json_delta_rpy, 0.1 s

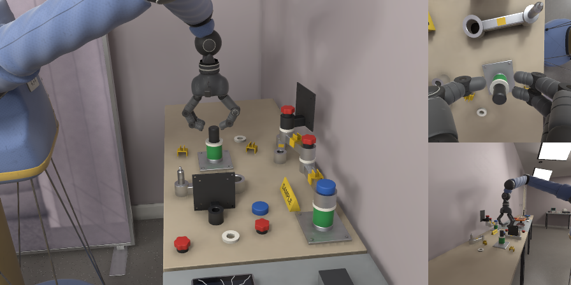R 662 -120 152, 0 -1 -100, -95 32 -1, 45, tips 0 -34 159, 15 33 160, -15 33 160. Base. Camera 447 -1354 712, 16 88 -44, 98 -19 -3

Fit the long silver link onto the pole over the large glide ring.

{"arm": {"position": {"x": -2.7, "y": -8.2, "z": -1.4}, "rotation": {"roll": 0.1, "pitch": -0.1, "yaw": 7.5}, "grip": 0.27, "index": {"index_x": 0.0, "index_y": -0.9, "index_z": 0.1}, "middle": {"middle_x": 0.0, "middle_y": -0.9, "middle_z": 0.2}}}
